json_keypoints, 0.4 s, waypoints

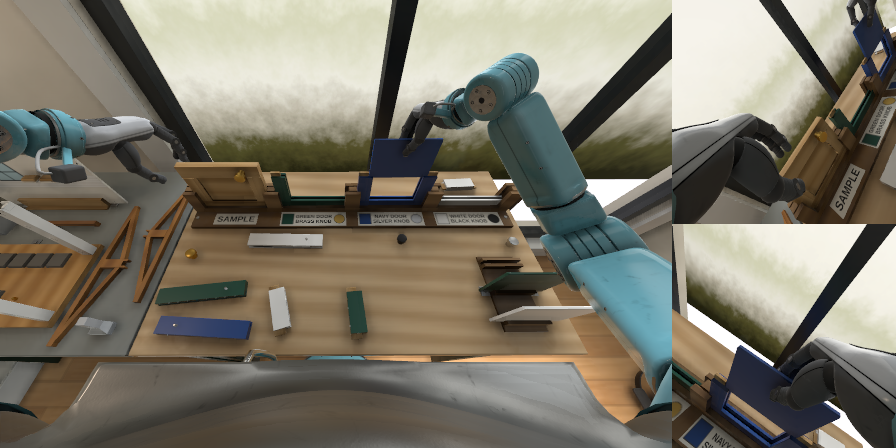R 579 -168 230, 1 24 -97, 100 5 2, 1, tips 15 39 125, 24 55 125, 7 54 126. L 483 337 261, 19 -8 -98, -91 37 -20, 43, tips 15 -18 124, 23 -76 126, 6 -76 125. Base. Head 0 56. Camera 132 0 572, 56 0 -83, 0 -100 0
{"right": {"points": [578.0, -196.7, 346.2, 568.9, -168.5, 229.5, 589.8, -167.4, 230.0], "thumb": [15.4, 38.5, 124.8], "index": [23.9, 55.0, 125.1], "middle": [6.9, 54.1, 126.0]}, "left": {"points": [459.9, 346.6, 378.5, 454.0, 349.3, 254.6, 511.4, 325.7, 267.6], "thumb": [15.1, -17.5, 124.2], "index": [23.4, -75.6, 125.8], "middle": [6.5, -76.2, 125.4]}, "base": [0.0, 0.0, 0.000], "head": [0.000, 0.978]}

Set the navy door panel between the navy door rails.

{"right": {"points": [577.5, -196.5, 300.6, 568.7, -168.3, 183.9, 589.0, -167.3, 184.4], "thumb": [16.3, 53.7, 119.2], "index": [22.3, 49.4, 122.7], "middle": [5.9, 45.5, 121.9]}, "left": {"points": [459.9, 346.6, 378.6, 453.8, 349.4, 254.6, 511.6, 325.7, 267.7], "thumb": [15.3, -17.6, 124.2], "index": [23.5, -75.5, 125.8], "middle": [6.5, -76.1, 125.4]}}
